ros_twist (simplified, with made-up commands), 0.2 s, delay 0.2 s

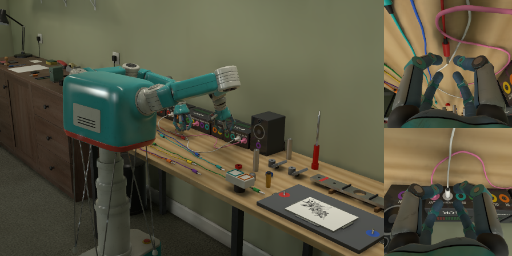R 435 -358 858, 33 -4 -94, 74 63 23, 28, tips 0 -20 123, 20 0 123, 0 21 123, -21 0 124. L 427 -90 809, -9 -27 -96, 87 45 -21, 28, tips 0 21 123, 21 0 123, 0 -21 123, -21 0 123. Base. Camera -1397 -1715 1611, 72 62 -31, 65 -76 0

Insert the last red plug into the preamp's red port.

right_twist: {linear: {x: 0.000, y: 0.000, z: 0.000}, angular: {x: 0.00, y: 0.00, z: 0.00}}
right_gripper: {position: 0.028}
right_thumb: {thumb_x: 0.000, thumb_y: 0.000, thumb_z: 0.000}
right_index: {index_x: 0.000, index_y: 0.000, index_z: 0.000}
right_middle: {middle_x: 0.000, middle_y: 0.000, middle_z: 0.000}
right_ring: {ring_x: 0.000, ring_y: 0.000, ring_z: 0.000}
left_twist: {linear: {x: -0.006, y: 0.003, z: -0.101}, angular: {x: 0.11, y: -0.04, z: 0.11}}
left_gripper: {position: 0.032}
left_thumb: {thumb_x: 0.000, thumb_y: 0.000, thumb_z: 0.000}
left_index: {index_x: 0.000, index_y: 0.000, index_z: 0.000}
left_middle: {middle_x: 0.000, middle_y: 0.000, middle_z: 0.000}
left_ring: {ring_x: 0.000, ring_y: 0.000, ring_z: 0.000}
cmd_vel: {linear: {x: 0.000, y: 0.000}, angular: {z: 0.00}}
